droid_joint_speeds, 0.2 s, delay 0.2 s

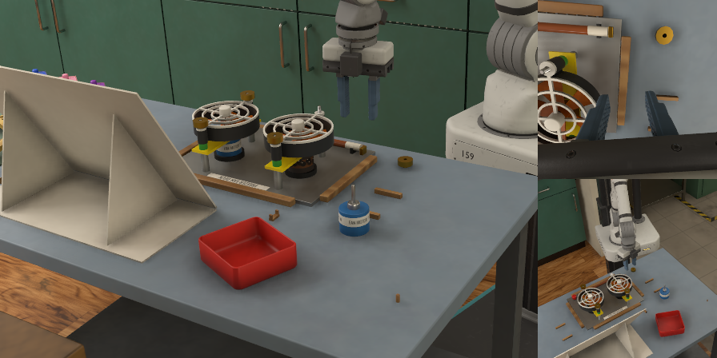R joints 10 6 122 0 51 -33, 449 -71 125, 1 0 -100, -39 92 0, 40. Torso joints 433. Base. Camera 1481 894 699, -58 -68 -44, -74 67 -7

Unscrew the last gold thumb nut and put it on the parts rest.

[0.07, 0.32, -0.57, 0.00, 0.26, 0.61, 0.64, 0.000, 0.000, 0.000, 0.00]
